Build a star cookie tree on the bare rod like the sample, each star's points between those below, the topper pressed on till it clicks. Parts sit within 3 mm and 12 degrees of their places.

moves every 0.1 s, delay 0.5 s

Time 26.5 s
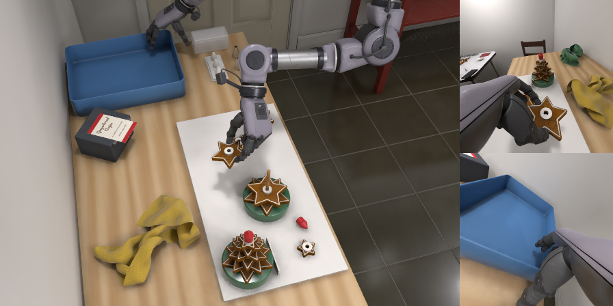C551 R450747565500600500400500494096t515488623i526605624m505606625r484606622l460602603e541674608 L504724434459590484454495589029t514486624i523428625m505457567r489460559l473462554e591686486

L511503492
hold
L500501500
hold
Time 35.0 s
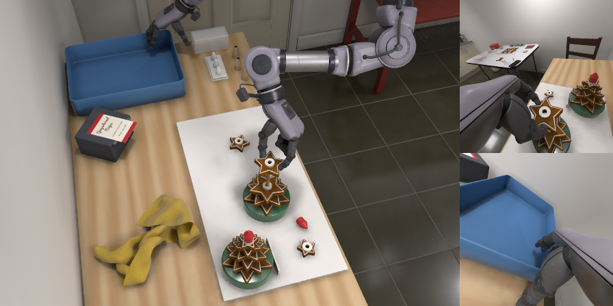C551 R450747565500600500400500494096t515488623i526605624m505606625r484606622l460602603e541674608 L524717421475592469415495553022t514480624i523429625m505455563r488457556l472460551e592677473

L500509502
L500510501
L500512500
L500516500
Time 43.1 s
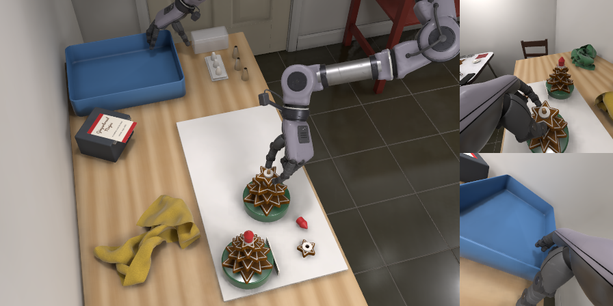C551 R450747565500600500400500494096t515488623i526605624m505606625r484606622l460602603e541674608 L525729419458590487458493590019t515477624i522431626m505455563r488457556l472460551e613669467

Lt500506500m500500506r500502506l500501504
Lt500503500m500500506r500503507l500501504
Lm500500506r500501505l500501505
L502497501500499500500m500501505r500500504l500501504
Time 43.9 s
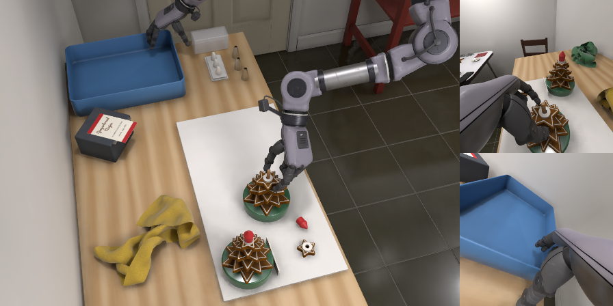C551 R450747565500600500400500494096t515488623i526605624m505606625r484606622l460602603e541674608 L525731419457589487458493590030t514485624i523423626m505456569r489459562l473461555e613671468

L529511472500492500500t500499500i500501500
L521518462501493500500t500499500i500501500
L517521457501493500500
L514522458500493500500
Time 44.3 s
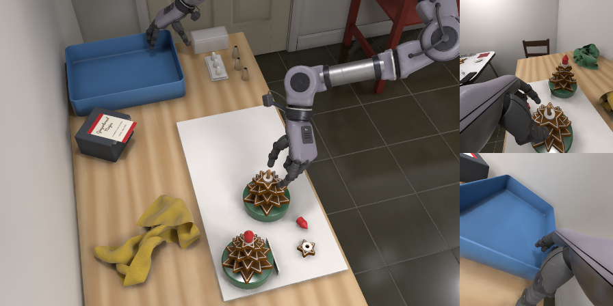C551 R450747565500600500400500494096t515488623i526605624m505606625r484606622l460602603e541674608 L529727420457589485456494589029t515484624i523424626m505457573r489460565l473462559e617665463

L514524459500493499500
L512523464499493499500
L508519474499495500500
L505514487500497500500
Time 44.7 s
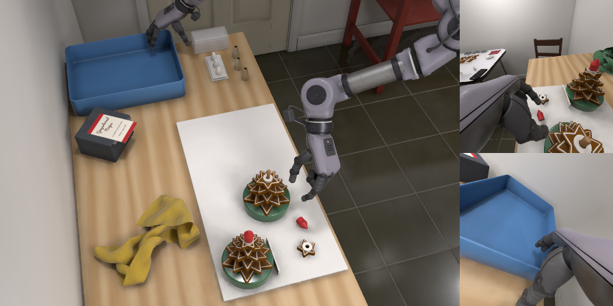C551 R449747565500600500400500494096t515488623i526605624m505606625r484606622l460602603e541674608 L541731409459589481446493584025t515481624i523426626m505457574r489460566l473462559e620654457

L502508495
L500503499
hold
L500501500
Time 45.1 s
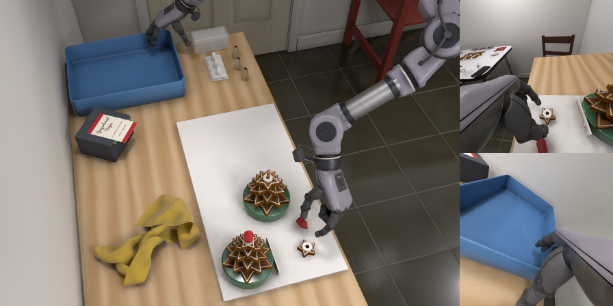C551 R450747565500600500400500495096t515488623i526605624m505606625r484606622l460602603e541674608 L547741391462590477437493578024t515481624i523427626m505457574r489460566l473462559e614664461

hold
hold
L495506496499500500500
L490513493
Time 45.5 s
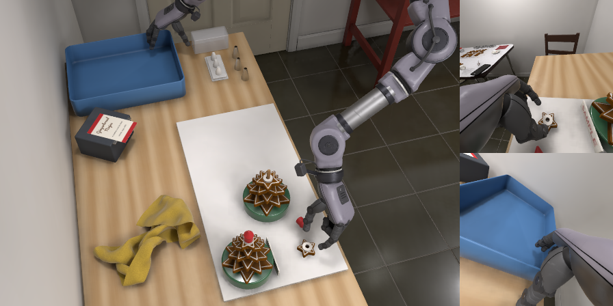C551 R450747565500600500400500494096t515488623i526605624m505606625r484606622l460602603e541674608 L548745387462590476435493576024t515481624i523427626m505457574r489460566l473462559e610667464

L489516495
L492516496t500499500i500503500
L496514498t500495500i500506500
L498512499
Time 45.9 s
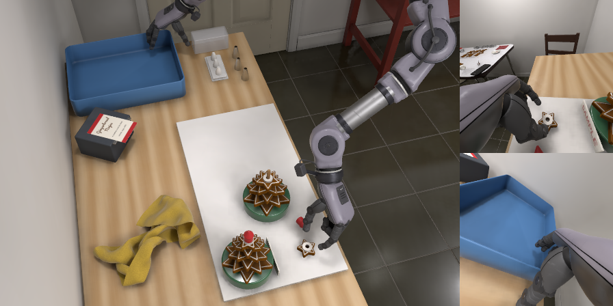C551 R450747565500600500400500494096t515488623i526605624m505606625r484606622l460602603e541674608 L548745387462590476435493576024t515481624i523427626m505457574r489460566l473462559e610668464

L500507500t500495500i500506500
L500503500t500496500i500506500
Lt500496500i500506500
Lt500498500
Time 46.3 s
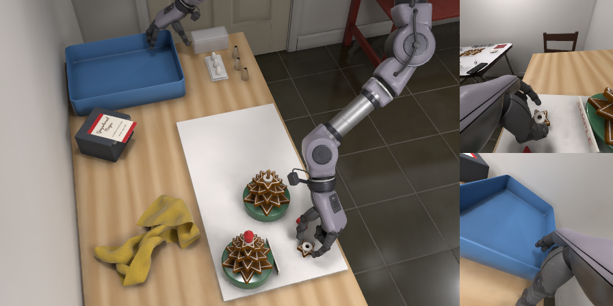C551 R450747565500600500400500495096t515488623i526605624m505606625r484606622l460602603e541674608 L545751384462589476435493576023t515481624i523428626m505457574r489460566l473462559e600674469

Lt500494499i499507498m500500499
Lt501487496i499513495m500500497r500500497l500500497
L500499501t501481495i498517493
L499490501i499515494m500500497r500500497
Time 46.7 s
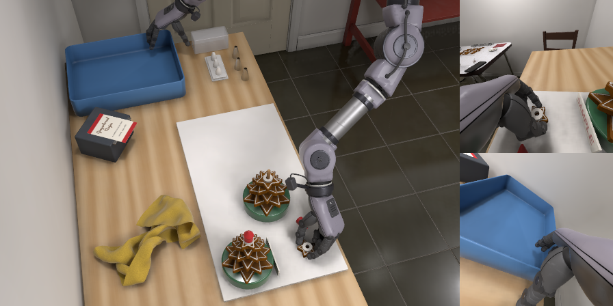C551 R450747565500600500400500494096t515488623i526605624m505606625r484606622l460602603e541674608 L544754384462589476435494576015t515476625i522435626m505457574r489460566l473462559e596675471

L498480503500501500500t502487497i499511496m500500497r500500497l500500498
L493470508500503500500t503492498i499507498m500500497l500500498
L489464516500505500500t504490498i499509497m500500497r500500497l500500498
L486460520500506500500t504488498i499511497m500500497r500500497l500500498
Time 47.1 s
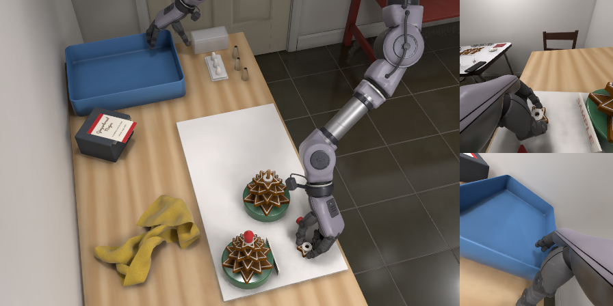C551 R449747565500600500400500494096t515488623i526605624m505606625r484606622l460602603e541674608 L544754384462589475435494576013t515475625i522438626m505457573r489460565l473462559e596675471

L485460521501507500500t503486497i499513496m500500497l500499498
L483459523501507500500t503485496i499515495m500500497r500499497l500499498
L482462524500507500500t503483496i499517494m500500497l500499498
L480466528500508500500t503483495i499518493m500499498
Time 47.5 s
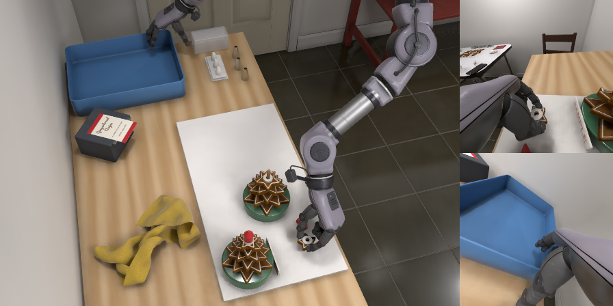C551 R450747565500600500400500494096t515488623i526605624m505606625r484606622l460602603e541674608 L543747386462589476437494577012t513474624i522438625m505457569r489460561l473462555e603672467

L478472531501508500500m500499498r500499499l500499499
L476481534501507500500l500499499
L475488535501507500500
L479496529501506500500
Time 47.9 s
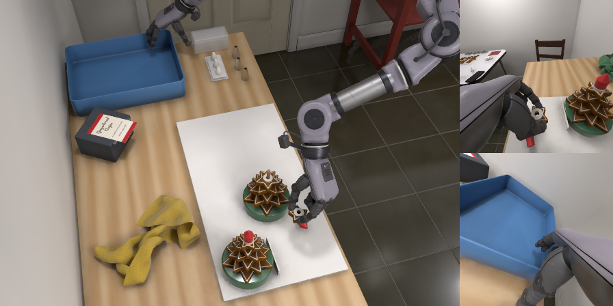C551 R450747565500600500400500494096t515488623i526605624m505606625r484606622l460602603e541674608 L536727397459589480445494583011t515473624i522437626m505456565r488459557l473461553e614654455

L486500518500504500500t503485496i499514495r500499500
L494502509t503487497i499513496
L498502503t503492499i499508498
hold
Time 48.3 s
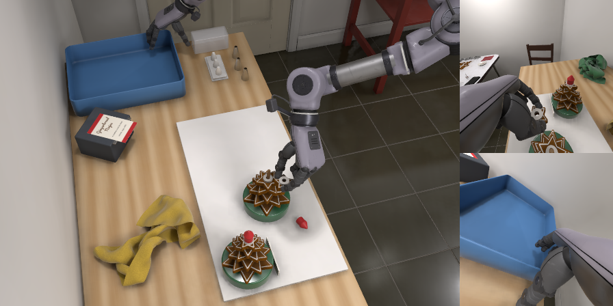C551 R450747565500600500400500495096t515488623i526605624m505606625r484606622l460602603e541674608 L528717409458589483453494588012t514473624i522438625m505455563r488458556l472460551e614649452

hold
Lm500500501
hold
L500501500
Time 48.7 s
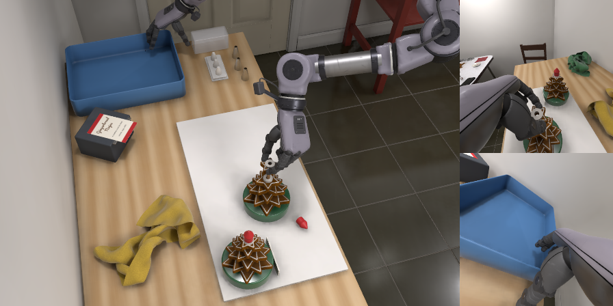C551 R449747565500600500400500494096t515488623i526605624m505606625r484606622l460602603e541674608 L521717418457589486459494591012t514473624i522438626m505455563r488457556l472460551e612659458

L500503501501499500500
L500506501
L500508501501499500500
L501509500
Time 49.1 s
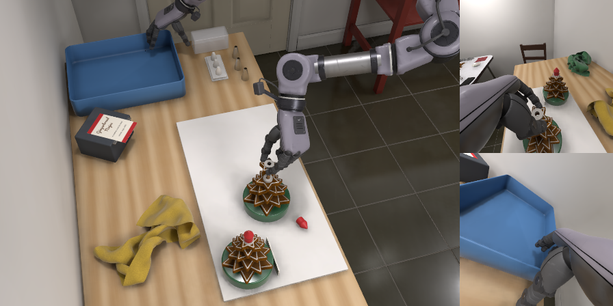C551 R450747565500600500400500494096t515488623i526605624m505606625r484606622l460602603e541674608 L521717418457589486459494591013t515474625i522437626m505455563r488457556l472460551e612660458

L500510500
L500512500t501494498i500506498
L500514500t500498499i500502499
L500513500t500501500i500499500
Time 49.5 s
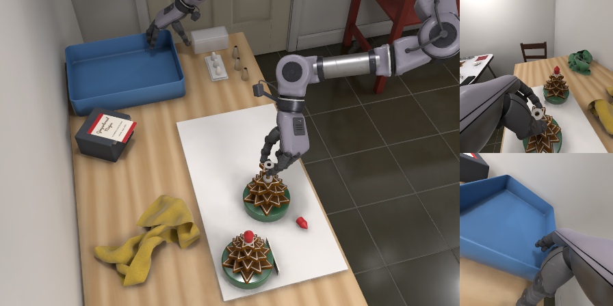C551 R450747565500600500400500495096t515488623i526605624m505606625r484606622l460602603e541674608 L521719418457589487458493590013t515474625i522437626m505455564r488457556l472460551e612661459

L500510500
L500505500t500501500i500499500
Li500499500
Lt500503500i500497500
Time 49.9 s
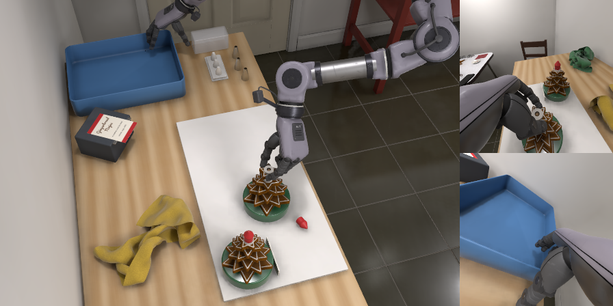C551 R450747565500600500400500494096t515488623i526605624m505606625r484606622l460602603e541674608 L521724418457590487458493590013t515474625i522437626m505455564r488457556l472460551e611666463

Lt500506500i500493500m500501503r500501503l500501502
Lt500506500i501492500m500500506r500501505l500501504
Lt500503500m500501507r500501505l500501504
Lt500499500m500500506r500501505l500501505
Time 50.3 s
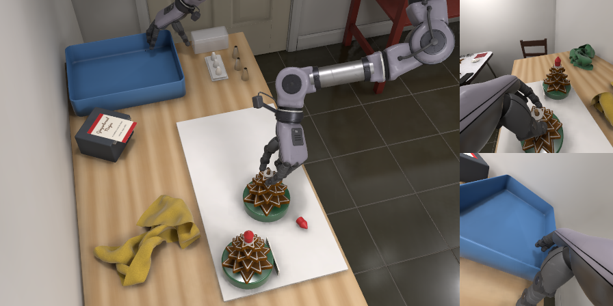C551 R450747565500600500400500494096t515488623i526605624m505606625r484606622l460602603e541674608 L521727418457589487458493590016t515476625i522435626m505455564r488457556l472460551e610670466

L500497500t500494500i500506500m500500505r500502506l500501505
L500491500t500493500
L500488500t500497500i500503500m500500502
L500492500t500494499i499506499m500501500r500500499
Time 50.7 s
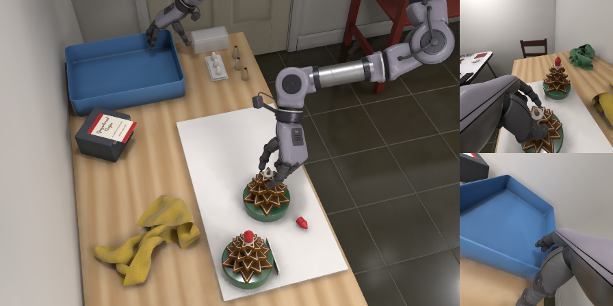C551 R450747565500600500400500494096t515488623i526605624m505606625r484606622l460602603e541674608 L521727418457589487458493590024t515481625i523428626m505456568r488458560l473461554e610670466

Lt500498500i500501500m500500501r500500499
Lr500500501
Lr500500501
L499500499
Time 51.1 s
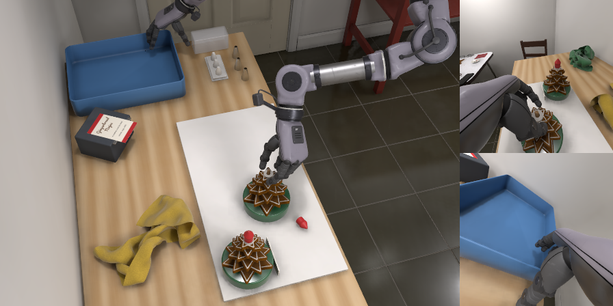C551 R450747565500600500400500494096t515488623i526605624m505606625r484606622l460602603e541674608 L521724418457589487457493590017t515476625i522432626m505456574r489460566l473462559e611667464

L494496491
L483486475499502501500
L472473456498503503500
L467460441498503505500
L469449434497502507500
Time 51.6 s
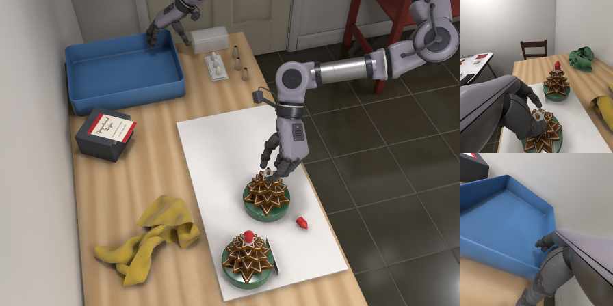C551 R450747565500600500400500494096t515488623i526605624m505606625r484606622l460602603e541674608 L521723418457589487458493590014t515474625i522433626m505456575r489460566l473462559e611667463

L477444435497501508500
L486449446497500507500
L493462462497499506500
L498482483
